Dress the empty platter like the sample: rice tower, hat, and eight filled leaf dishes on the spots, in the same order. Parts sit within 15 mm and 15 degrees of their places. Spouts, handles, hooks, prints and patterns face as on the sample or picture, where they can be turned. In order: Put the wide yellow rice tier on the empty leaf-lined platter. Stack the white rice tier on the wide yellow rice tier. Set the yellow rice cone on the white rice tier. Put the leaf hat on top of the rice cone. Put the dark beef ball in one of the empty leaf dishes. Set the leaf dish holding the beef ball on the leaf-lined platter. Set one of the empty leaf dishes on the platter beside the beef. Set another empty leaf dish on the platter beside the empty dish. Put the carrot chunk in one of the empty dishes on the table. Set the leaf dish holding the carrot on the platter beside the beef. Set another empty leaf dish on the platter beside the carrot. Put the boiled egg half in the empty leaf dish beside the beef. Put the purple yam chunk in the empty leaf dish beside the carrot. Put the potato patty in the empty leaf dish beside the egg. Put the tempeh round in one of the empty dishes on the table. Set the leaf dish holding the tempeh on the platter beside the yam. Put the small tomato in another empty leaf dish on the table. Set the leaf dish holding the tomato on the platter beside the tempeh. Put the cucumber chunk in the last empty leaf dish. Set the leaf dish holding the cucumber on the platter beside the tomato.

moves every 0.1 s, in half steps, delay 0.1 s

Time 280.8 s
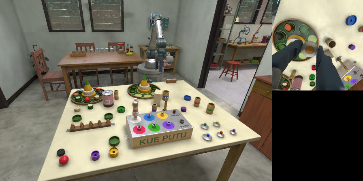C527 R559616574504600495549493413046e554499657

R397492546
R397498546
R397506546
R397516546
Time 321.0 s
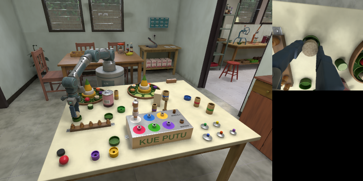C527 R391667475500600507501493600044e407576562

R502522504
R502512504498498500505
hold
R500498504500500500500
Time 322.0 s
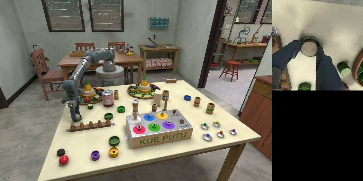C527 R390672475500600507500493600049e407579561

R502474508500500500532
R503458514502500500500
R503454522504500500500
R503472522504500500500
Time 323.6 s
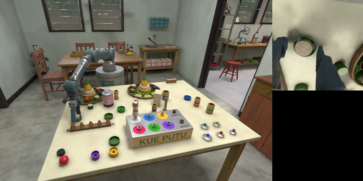C527 R391674479500599510500490599081e407577562

R500512500
hold
hold
R502496502500500500485
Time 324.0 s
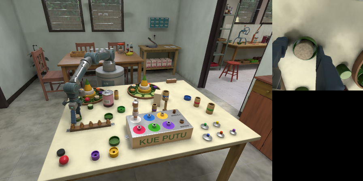C527 R390676478500599510501490599081e406581561

hold
hold
hold
hold
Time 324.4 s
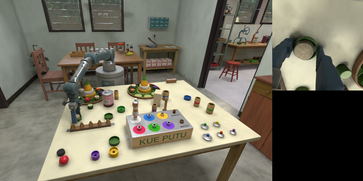C527 R391676478500599510501490599068e406581561

hold
R502490504
R504480506
R510464509500496500500
R517450513500492500500
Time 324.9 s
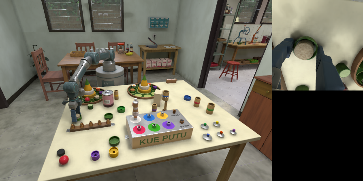C527 R391674478500599510501490599068e406580561

R529434520500488500500
R542424528500482500500
R558420535500476500500
R568422542500472500500
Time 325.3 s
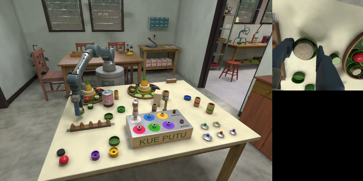C527 R397661482499599510490490599068e410565564

R577426546500468500500
R581432551500466500500
R585442551500464500500
R587452551502462500500
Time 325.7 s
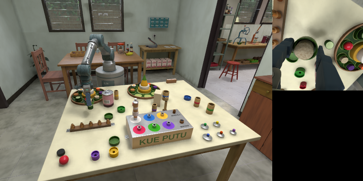C527 R413647492497600509467491594068e419545572

R589460553502460500500
R589466553502462500500
R589470555500462498500
R589478555500462498500
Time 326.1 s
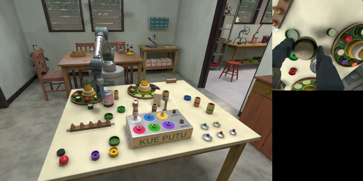C527 R432639502494599508443490581068e429532581

R589482553500462500500
R589488553502462500500
R589492553502462498500
R587496553500462498500
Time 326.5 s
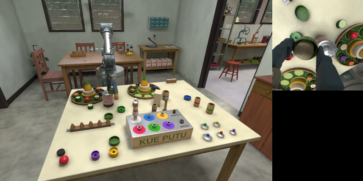C527 R450636513492599506422490562068e438524589

R587500553500462500500
R587502553500462500500
R587506553502462498500
R587508553500462498500
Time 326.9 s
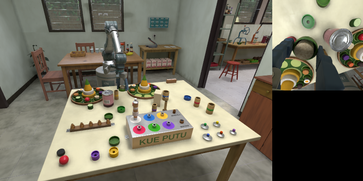C527 R469637524490599504408490538068e447520596

R587512553500462498500
R587514555500462498500
R587518553500462498500
R587520553500460500500
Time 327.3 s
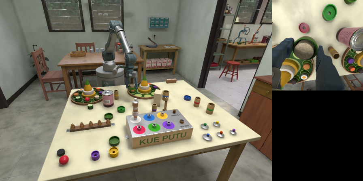C527 R490641536490600501401490508068e458519602

R589522553500460500500
R589524553500462498500
R587526553500462498500
R585528553502462498500
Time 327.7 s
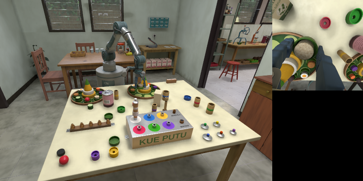C527 R508646546490599498403490480068e468522606

R587532553500462498500
R589532553500462498500
R589534555500462498500
R587534553500462498500
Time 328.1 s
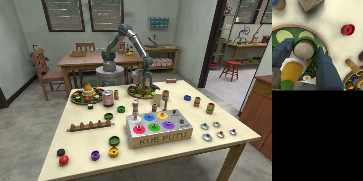C527 R525653556491599496410490457068e477525608

R581536549500464498500
R572534544500468498500
R558528535500474498500
R544524529500480498500
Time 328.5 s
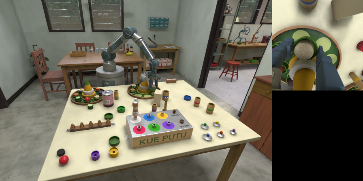C527 R543661566492600494425490435068e489533612

R527518520500488498500
R511514511500494498500
R504506504
hold
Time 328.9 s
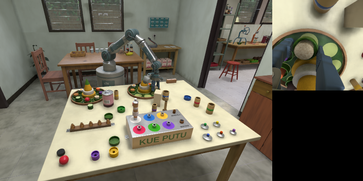C527 R547665568493600494429491430068e492536613

hold
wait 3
R494496500
hold
hold
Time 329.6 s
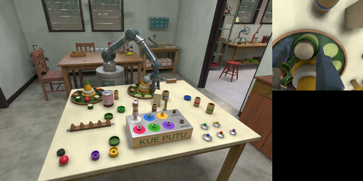C527 R547665568493600494429491430068e492536613

hold
R498508502
R498520500
R498532500500500502500
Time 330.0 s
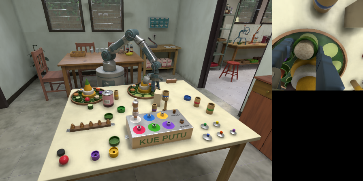C527 R546666568493600494429491430068e492536612

R498534500
R498530502
R498520502498500500508
hold
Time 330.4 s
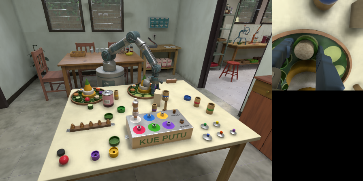C527 R546673567492600494429490430068e495541611

R498502502
hold
hold
hold
R496486502
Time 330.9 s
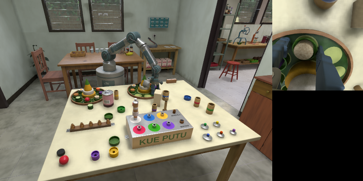C527 R546674567492599493429490430076e495542610

R494474500500502498500
R490456493500504498500
R487442485500508500500
R480424473500514500500
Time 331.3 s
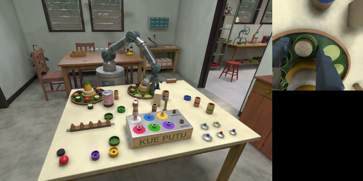C527 R545670567493600493428490431076e493539611

R472414464502520498483
R466408458502522498500
R466410458500522498500
R472420464500520500500
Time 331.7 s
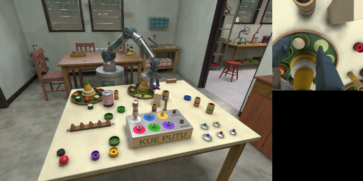C527 R540654560493600495420492441072e485531611

R476434471500516500500
R483454481500510500500
R489468489500506500500
R494484498500504500500
